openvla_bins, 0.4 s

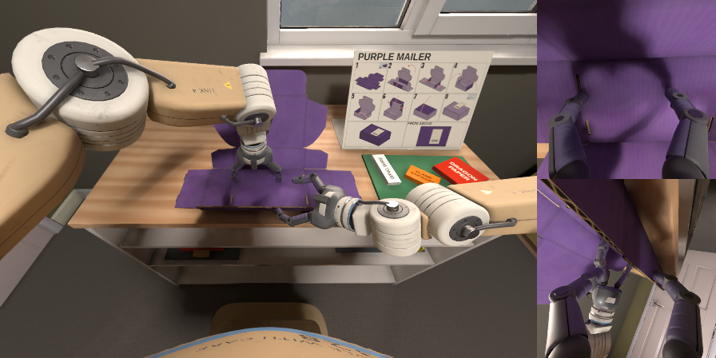R 51 40 487, -61 -14 78, -50 84 -24, 71, tips 0 -42 146, 0 46 147. L -35 -1 595, 0 53 85, 100 0 0, 113, tips 0 65 146, 0 -65 147. Base. Head 0 50. Camera 473, 0 -64 -77

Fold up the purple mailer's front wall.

131 103 155 121 141 145 112 128 128 128 128 125 128 128 128 128 128 128 128 200 128 128 128 128 128 128 128 128 128 128 128
